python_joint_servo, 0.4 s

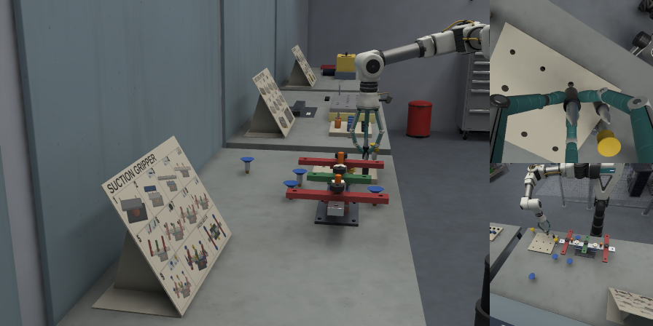R joints 83 88 -96 103 -94 77 106, 389 -469 98, 0 0 -100, 1 100 0, 15, tips 0 -14 198, 12 8 198, -12 7 199. Torso joints 446. Base. Camera 455 1519 603, 17 -95 -27, -98 -18 0
arm.servo_j([1.443, 1.540, -1.676, 1.801, -1.639, 1.344, 1.847])
arm.gripper.move(0.015)
arm.move_thumb(0.000, -0.014, 0.198)
arm.move_index(0.012, 0.008, 0.198)
arm.move_middle(-0.012, 0.007, 0.199)
torso.move(0.446)
base.move(0.000, 0.000, 0.000)

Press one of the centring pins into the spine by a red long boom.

arm.servo_j([1.492, 1.380, -1.594, 1.805, -1.608, 1.478, 2.005])
arm.gripper.move(0.029)
arm.move_thumb(0.000, 0.012, 0.187)
arm.move_index(-0.021, -0.014, 0.180)
arm.move_middle(0.022, -0.012, 0.181)
